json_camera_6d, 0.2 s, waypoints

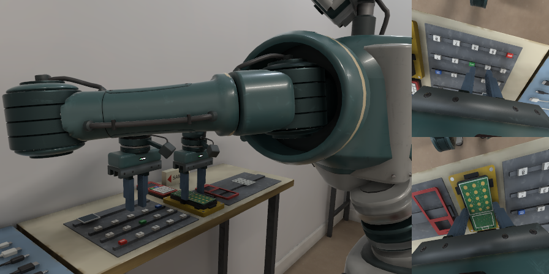R -36 152 895, -3 99 17, -64 11 -76, 53. L -156 148 729, -3 98 18, -65 12 -75, 23. Base. Camera 341, 2 -98 -17
{"right": {"position": [-0.036, 0.152, 0.895], "rotation": [0.766, 0.131, -0.629, -0.642, 0.111, -0.759], "gripper": 0.053}, "left": {"position": [-0.156, 0.148, 0.729], "rotation": [0.762, 0.135, -0.633, -0.647, 0.119, -0.753], "gripper": 0.023}, "base": [0.000, 0.000, 0.000]}

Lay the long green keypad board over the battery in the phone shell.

{"right": {"position": [-0.036, 0.154, 0.896], "rotation": [0.766, 0.131, -0.629, -0.642, 0.112, -0.759], "gripper": 0.050}, "left": {"position": [-0.156, 0.148, 0.729], "rotation": [0.762, 0.135, -0.633, -0.647, 0.119, -0.753], "gripper": 0.023}, "base": [0.000, 0.000, 0.000]}
